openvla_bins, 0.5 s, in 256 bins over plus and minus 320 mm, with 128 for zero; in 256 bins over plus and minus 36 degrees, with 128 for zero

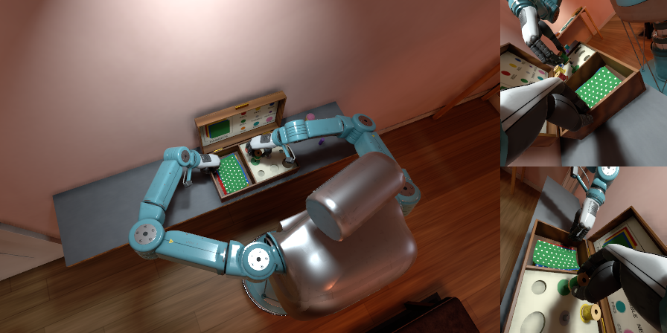R 31 -48 1119, -8 38 92, -98 -20 -1, 23, tips 15 27 124, 21 65 125, 4 65 126. L -156 17 1140, -9 37 92, -90 36 -23, 0, tips 15 -38 124, 19 -52 126, 4 -53 125. Base. Camera 1136, 9 -38 -92

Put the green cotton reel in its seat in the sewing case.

126 130 132 128 128 128 21 128 128 128 128 128 128 128 128 128 128 128 128 128 128 128 0 128 128 128 128 128 128 128 128 128 128 128 128
